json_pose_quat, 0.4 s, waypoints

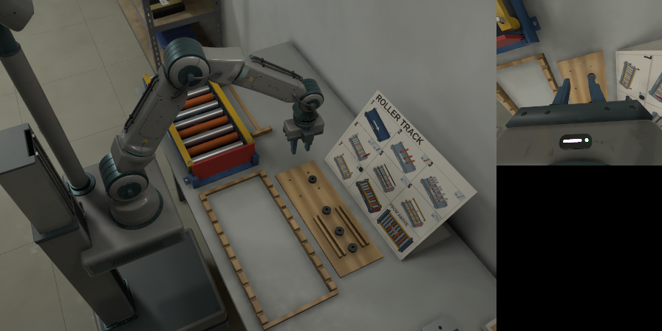R 586 -66 938, 0 0 -100, 99 -14 0, 35. Base. Camera 86 -785 1967, 25 56 -79, 91 -41 0
{"arm": {"position": [0.586, -0.066, 0.938], "rotation": [0.002, -0.754, -0.656, 0.000], "gripper": 0.035}, "base": [0.000, 0.000, 0.000]}

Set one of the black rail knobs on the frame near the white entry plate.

{"arm": {"position": [0.619, -0.101, 0.917], "rotation": [0.000, -0.760, -0.650, -0.001]}}
